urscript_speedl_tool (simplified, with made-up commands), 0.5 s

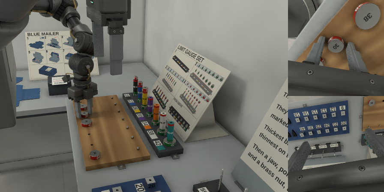R -69 154 513, 0 100 0, -40 0 92, 110. L -228 523 971, 0 100 0, 67 0 74, 44. Base. Camera 540, 1 41 91, 100 -3 0

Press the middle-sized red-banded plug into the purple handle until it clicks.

right: speedl(in_tool([0.000, 0.000, 0.000, 0.00, 0.00, 0.00]), a=5)
right: rq_move(0)
left: speedl(in_tool([0.000, 0.000, 0.000, 0.00, 0.00, 0.00]), a=5)
left: rq_move(246)
set_base([0.000, 0.000, 0.000])
